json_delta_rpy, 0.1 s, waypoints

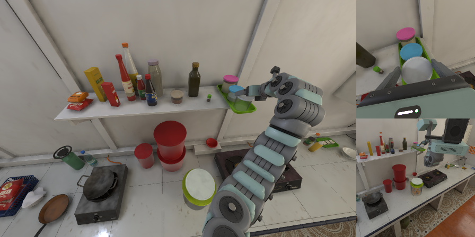R 349 -755 898, 50 -61 -61, -77 -63 0, 97. Base. Camera 273 -64 1253, 47 -56 -68, -77 -64 0

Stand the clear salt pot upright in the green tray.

{"arm": {"position": {"x": -0.3, "y": 0.1, "z": -1.0}, "rotation": {"roll": 0.0, "pitch": 0.0, "yaw": 0.4}, "grip": 1.00}, "base": {"forward": 0.5, "left": 0.3, "turn_left": 0.0}}
